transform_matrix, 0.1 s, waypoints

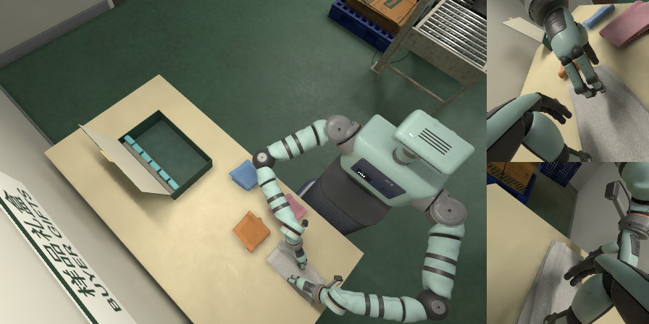R 472 -15 64, -1 -2 -100, 33 94 -3, 55, tips 12 5 104, 18 73 105, 3 73 105. L 543 61 63, -2 1 -100, -32 95 2, 55, tips 12 -5 105, 18 -73 106, 3 -74 105. Base. Camera 766 -162 1257, -34 -23 -91, -69 72 7
right matrix: -0.945 0.326 -0.013 0.472 0.326 0.945 -0.024 -0.015 0.005 -0.027 -1.000 0.064; gripper: 0.055; thumb: 0.012 0.005 0.104; index: 0.018 0.073 0.105; middle: 0.003 0.073 0.105
left matrix: -0.946 -0.324 -0.020 0.543 -0.324 0.946 0.014 0.061 0.014 0.019 -1.000 0.063; gripper: 0.055; thumb: 0.012 -0.005 0.105; index: 0.018 -0.073 0.106; middle: 0.003 -0.074 0.105
base: 0.000 0.000 0.000

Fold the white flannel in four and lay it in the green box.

right matrix: -0.966 0.257 -0.012 0.473 0.258 0.966 -0.017 -0.008 0.007 -0.019 -1.000 0.063; gripper: 0.056; index: 0.018 0.074 0.105; middle: 0.003 0.074 0.105
left matrix: -0.967 -0.256 -0.015 0.547 -0.256 0.967 0.012 0.055 0.012 0.015 -1.000 0.061; gripper: 0.056; thumb: 0.012 -0.006 0.105; index: 0.018 -0.072 0.105
